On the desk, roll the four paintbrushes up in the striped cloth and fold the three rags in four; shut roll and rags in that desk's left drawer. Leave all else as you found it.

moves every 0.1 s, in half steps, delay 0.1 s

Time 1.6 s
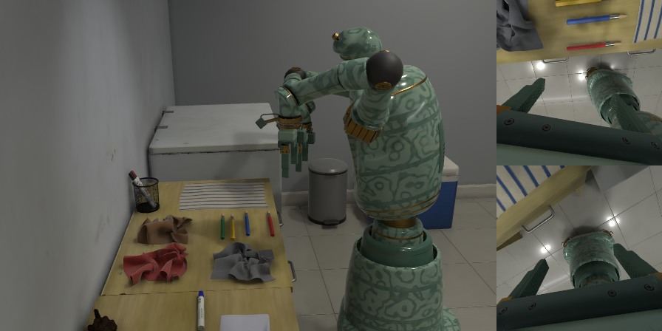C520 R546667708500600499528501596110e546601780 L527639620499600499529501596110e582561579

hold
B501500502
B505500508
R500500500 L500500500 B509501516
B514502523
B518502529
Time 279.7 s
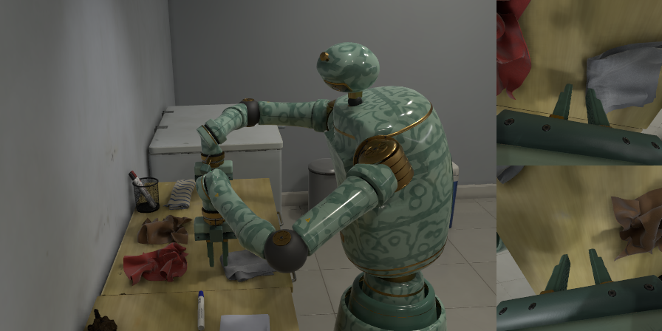C520 R471666620500600501400500497033e499612688 L475682560500600500600500503024e516643502

R479500462 L483470492
R480500463 L480472491500500500503
R480498463 L477474489
R479498462 L474476488
R479500462 L474476488
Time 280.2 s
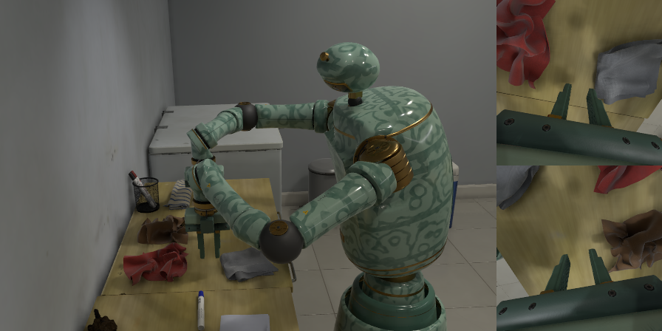C520 R465666610501600500400501497033e496612677 L470675557500600500600500503027e514637502

R480500463 L474476488
R480498463 L474476488
R480498463 L475476490500500500503
R480500463 L475476490
R481500465 L475476490
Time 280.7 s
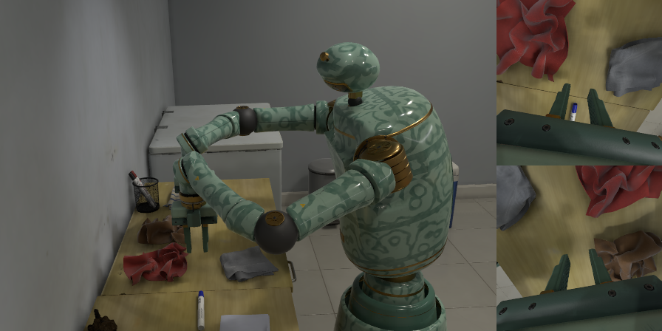C520 R460666599501600500400501497033e494612664 L462669554501600500600500503030e511632504

R489498479 L486486492
R496498493 L496494498
hold
hold
R503508493500508500496 L494508499
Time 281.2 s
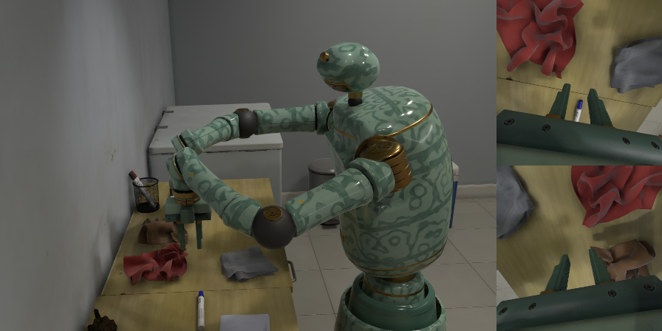C520 R457666595500600500400500497033e494613658 L459666553500600500600500503030e510630505

R505518485500514500492 L489516497
R505524481501516502500 L485518498
R506522482501518502497 L483516499e498520515
R505522485500518500500 L485516498
R504522483500516500497 L485516498
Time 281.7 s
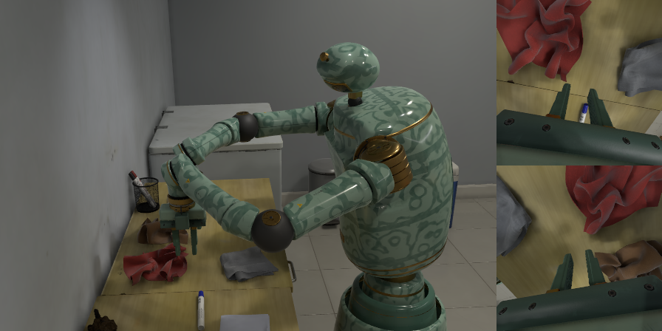C520 R458671591500600501401500511022e495615654 L456670552501600500600499503030e510633507

R506522482500516500500 L485516498
R506522482498518501496 L486516499
R506522482498516501500 L485516498
R506522482500516500497 L485516498
R504522483501518502500 L485518498
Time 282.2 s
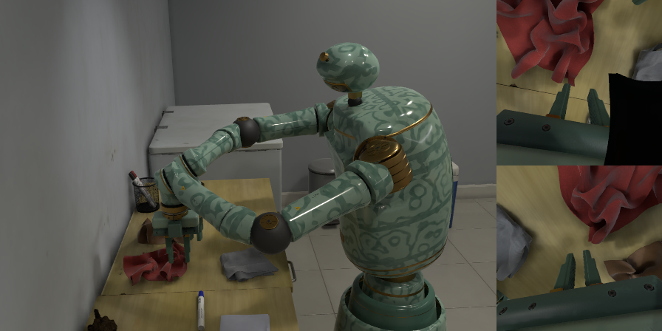C520 R459678587500600500403500526012e495618650 L451675552501600500600499503030e509636511

R504520483501516502500 L485516498
R504512491 L491508501499500503500
hold
L502498499
hold
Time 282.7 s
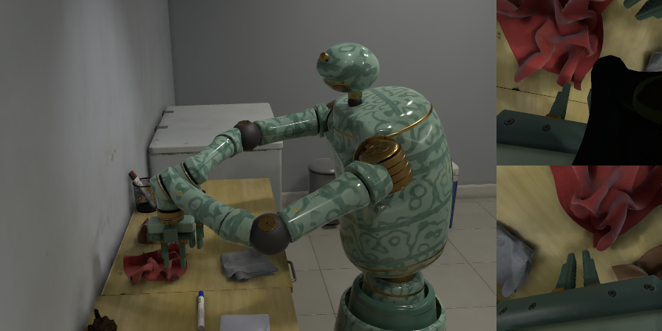C520 R460681584500600501406500534012e496620646 L449678552500600500600500503030e508638513

hold
hold
R497502499499502503503 L503506501
R497506499500502504497 L501514502
R497510499503500505500 L501516502
R496508498501498506494 L501514502
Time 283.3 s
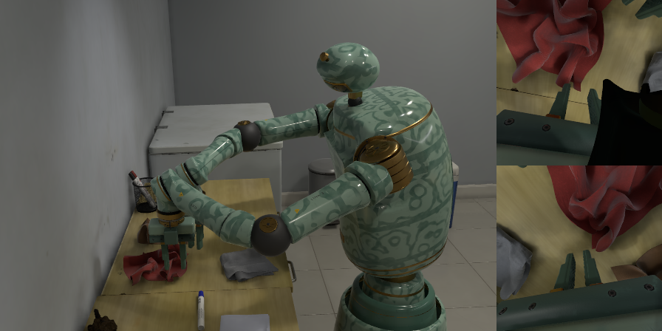C520 R459682584498600501406498535013e496620646 L449680551500600499600500503030e509639513

R494508499501500506500 L501514502
R496508500502500508500 L500516500
R496508500504500507500 L500516500
R496508500503500505497 L501514502
R494508499501500506500 L501514502
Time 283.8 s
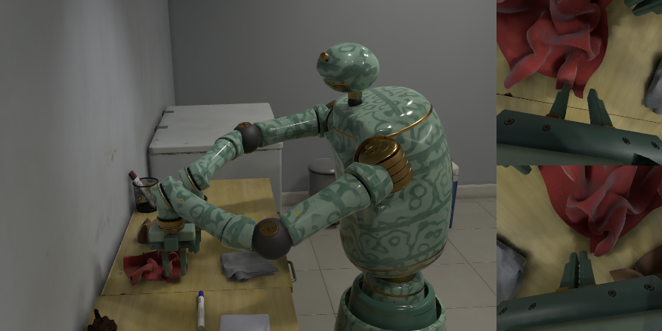C520 R458685584492600503407492535004e497621645 L449684552500600499600500503030e510641514

R496508498501500506500 L501514502
L503508501
L503502501
hold
hold
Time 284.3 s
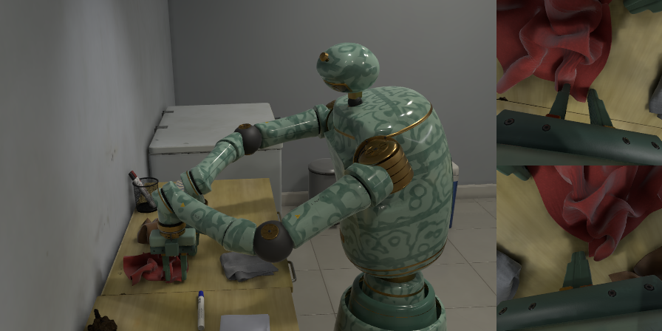C520 R457687583489599505407488534000e497622644 L449687552500600499600500503030e510643515

L500500500
L500502500
hold
L503504501
L503504501
L500504500
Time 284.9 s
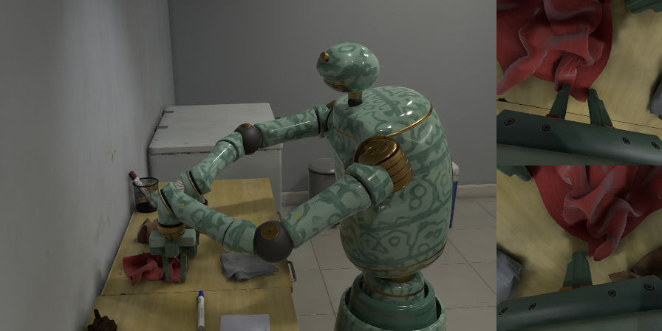C520 R457687583489599505407488534000e497622644 L449688552500600499600500503030e510643515

L500504500500500500494
hold
R500500500 L502504499
hold
hold
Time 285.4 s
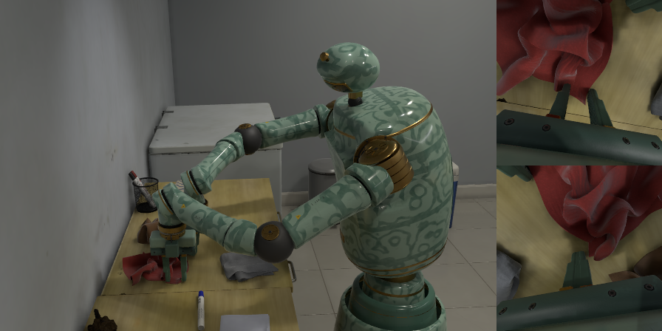C520 R457687583489599505407488535000e497622644 L449688552499600499600501503025e510644515

hold
L503504501501500497496
hold
hold
L502502499
L502502499500500500495
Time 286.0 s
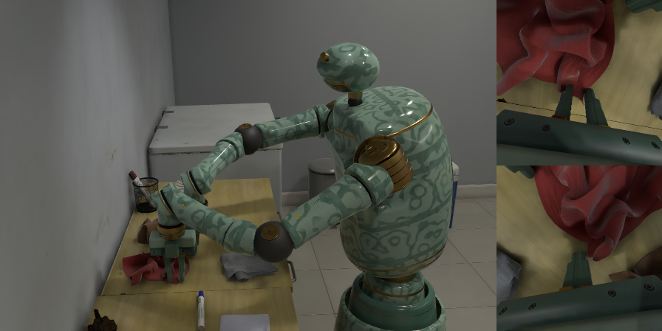C520 R457687583489599505407488535000e497622644 L449688552500600500600500503021e510643515

L503504501
L503504501
hold
L502504499499500498496
hold
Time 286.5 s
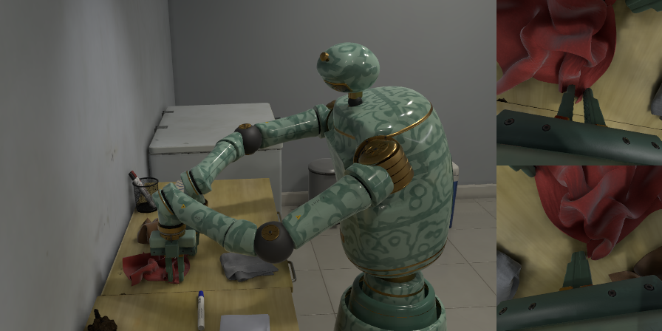C520 R457687583489599505407488534000e497622644 L449688552499600500600501503016e510644515

hold
hold
L503504501500500500496
hold
hold
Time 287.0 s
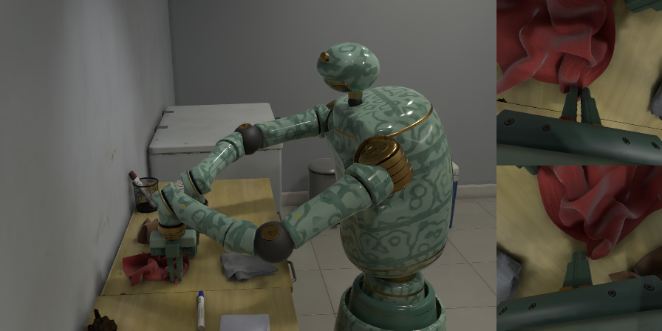C520 R457687583489599505407488534000e497622644 L449688552499600500600501503008e510644515

hold
L502502499499500498497
hold
L500504500500500500504
L500498500
hold
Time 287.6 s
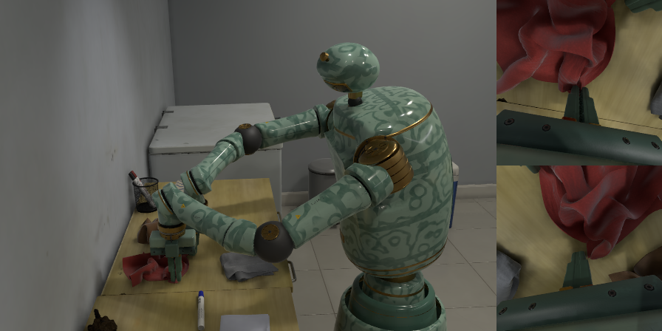C520 R457687583489599505407488535000e497622644 L449688552500600500600500503005e510644515

hold
hold
hold
L502500499500500500497
hold
R500500500 L503500501500500500505
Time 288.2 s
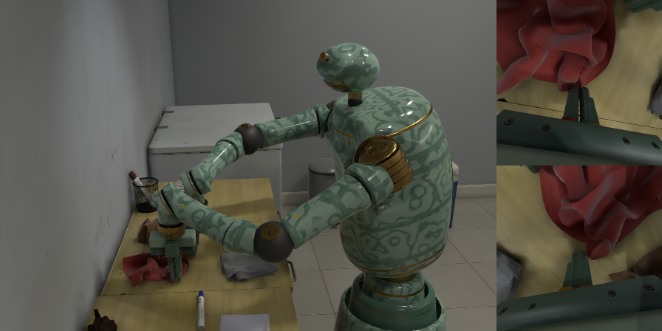C520 R457687583489599505407488535000e497622644 L449688552500600500600500503002e510643515

R495500503
R491500505
R490500504 L500498500
R490500504
R490500504
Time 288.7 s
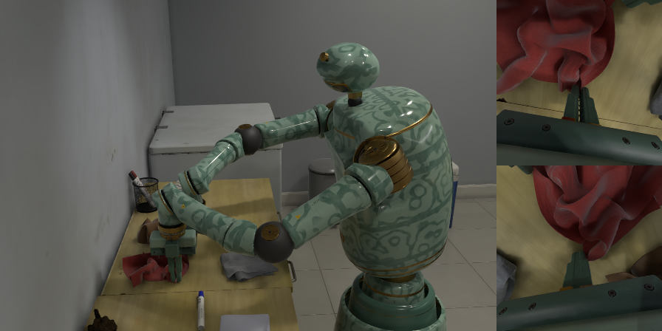C520 R455687584489599505407488535000e497622644 L449688552500600500600500503004e510643515

R490500504
R490500504
R491500505
R491500505
R491500505
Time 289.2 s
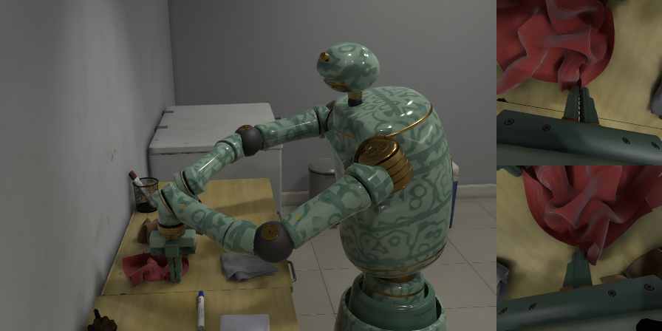C520 R452687585489599505407488534000e497623643 L449688552500600500600500503004e510643515

hold
hold
R502498499
hold
R502496499 L500500500500500500497
R503490501499500498500
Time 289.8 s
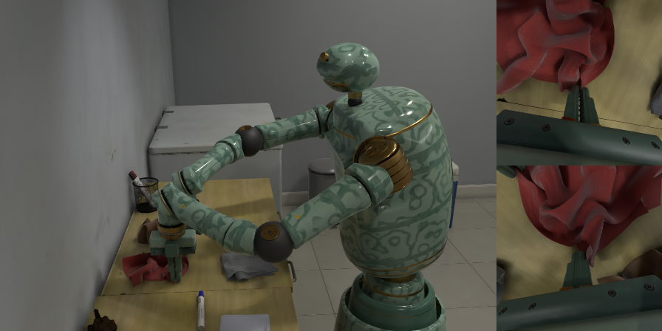C520 R451687585489599505407488535000e497623643 L449688552500600500600500503004e510643515

R503484501499500498506
R502484499499500498500 L503498501
R503484498498500497505
R504482500500500496500
R503482501501500497513
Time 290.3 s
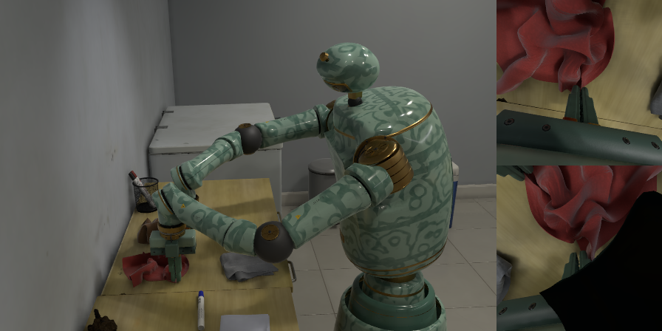C520 R452684585491600503407491535004e497621643 L449688552500600500600500503002e510643515

R500482500499500498500
R497480502498500497512
R493480504
R492480502499500498513
R494480501499500498500
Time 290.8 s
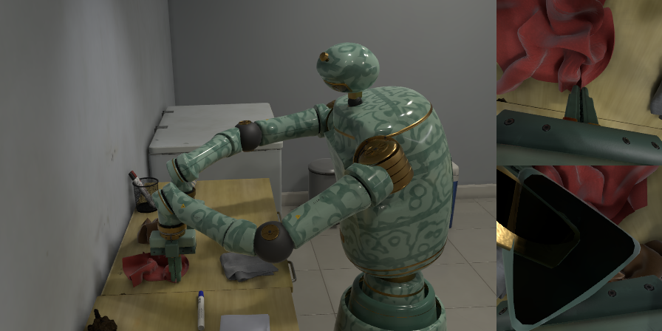C520 R450679586494600503406493535041e497619643 L449688552500600500600500503002e510643515

R497482502498500497500
R498490501
hold
hold
R508502490502500503492
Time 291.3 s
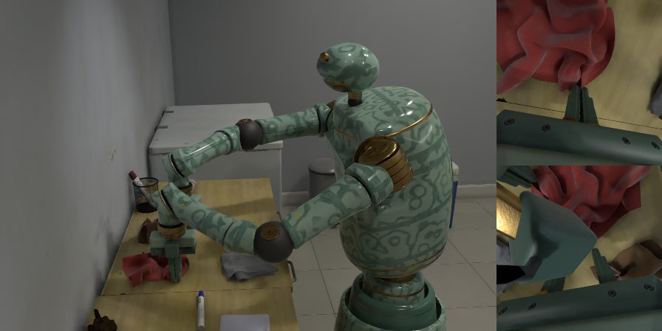C520 R449676586496600502406495535042e497617642 L449688552500600500600500503002e510643515

R513506483504500507500
R514508477504500510492
R515510479504500510500
R509514488501500506492
R504520495
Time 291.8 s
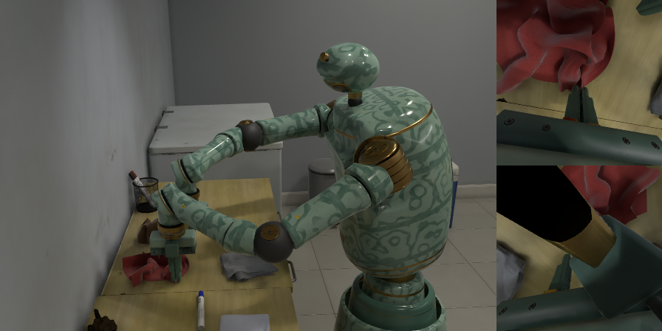C520 R453678581489599505407488534018e497618640 L449688552500600500600500503002e510643515

R503522501500500500492
R501520502
R500520500500500500496
R500520500
R495516503500500500497
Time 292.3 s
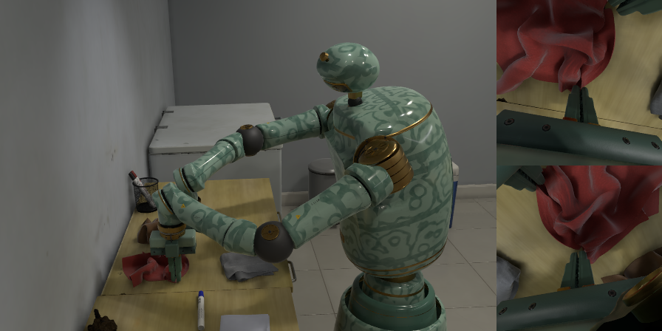C520 R453684581489599505407488534002e498621639 L449688552500600500600500503002e510643515

R490508506
R487506506
R487506506
R489504505
R492502502
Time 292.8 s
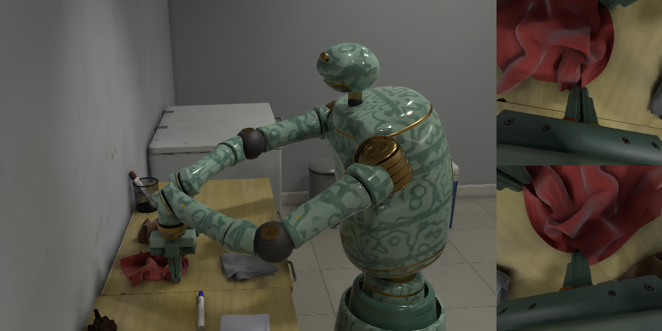C520 R449687582489599505407488535000e499623638 L449688552500600500600500503002e510643515

R495502503
R497500502
R497500502
hold
hold
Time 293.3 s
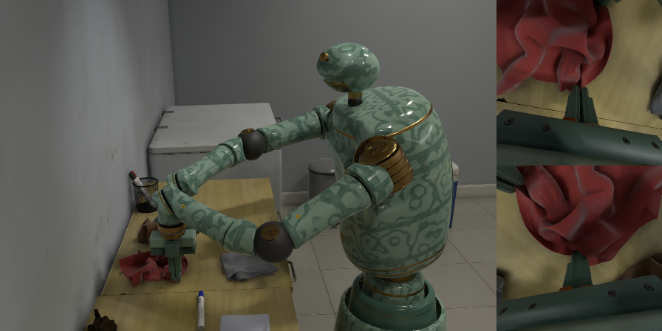C520 R448688583489599505407488534000e499624636 L449688552500600500600500503002e510643515

hold
hold
R500500500
R500502500
hold
R501502502
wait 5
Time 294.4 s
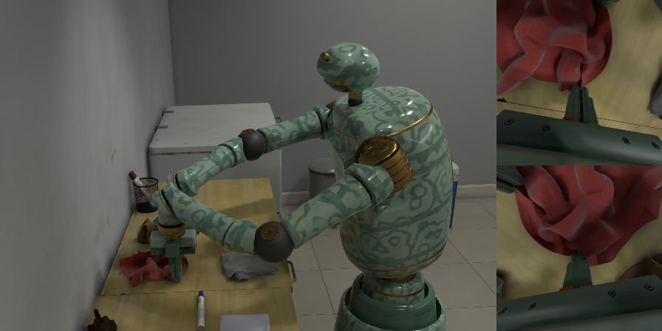C520 R448688583489599505407488534000e499624636 L449688552500600500600500503002e510643515

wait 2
R503490501500498500500
R503482501500494500500
R504478500500494500500
R506476499500494500500
R504476500500494500500
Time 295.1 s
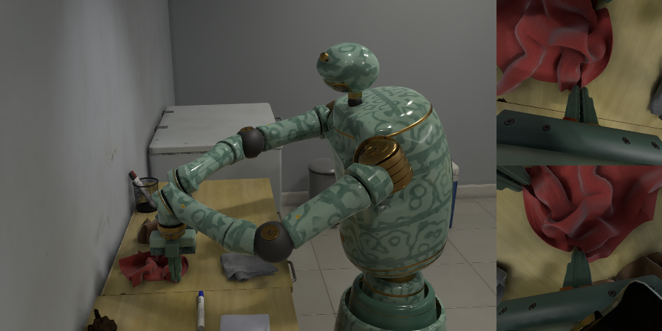C520 R448685583488599504406488531000e499623638 L449688552500600500600500503002e510643515

R503478501500494500517
R498480501499492498500
R493484504499488498523
R490486504499488498500
R492486502500490500515
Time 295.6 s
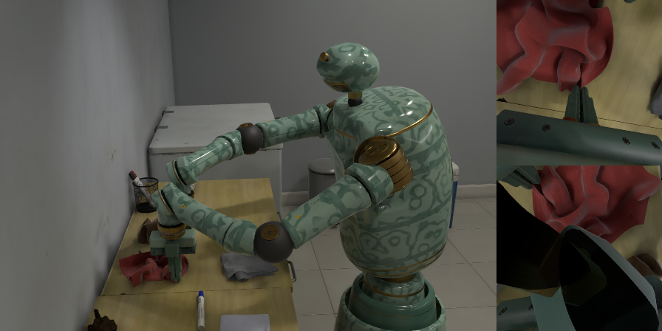C520 R448680584489599503403489523033e498620639 L449688552500600500600500503002e510643515

R492486502500490500500
R490486504499488498515
R490486504499488498500
R492488502500490500500
R496492500500494500500
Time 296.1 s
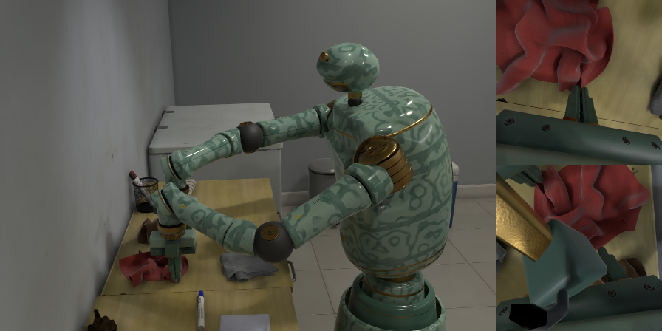C520 R445676584490599501401490513063e498619639 L449688552500600500600500503002e510643515

R498496501
hold
hold
R512490519494498499497 L500496500
R521480538492496498500 L501492502
R526476550488494496500 L502488503
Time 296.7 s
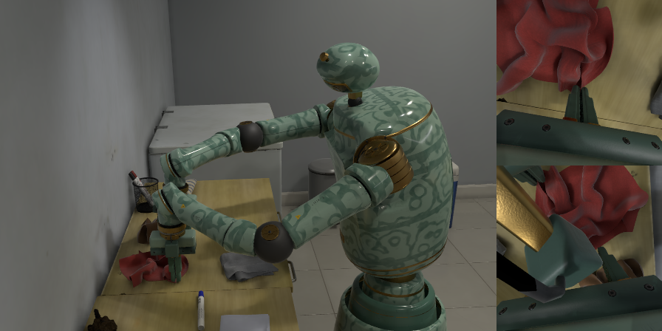C520 R445675585490599500401490511060e497618642 L449688552500600500600500503002e510643515

R527476547487494494497 L503488501
R526476545488496496500 L503484501
R526476545488496496500 L500478504
R527478544488496496500 L500468507502498499500
R526482543488496496500 L498458508506500499500
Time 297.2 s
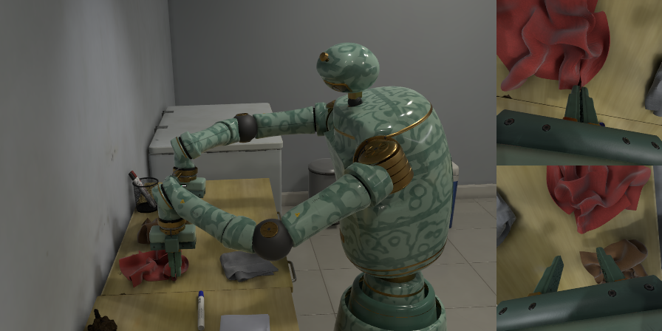C520 R451668598493599488400494507057e495618666 L449684552500600500600500503002e510641514

R524486539483496496500e514504572 L499450510509500499500
R524492539482496497497 L497444511507500500500
R526496538480496498500 L497440514507500500500
R524498535480496498500 L497442514507500500500
R524500535480496498500 L498442513507500500500
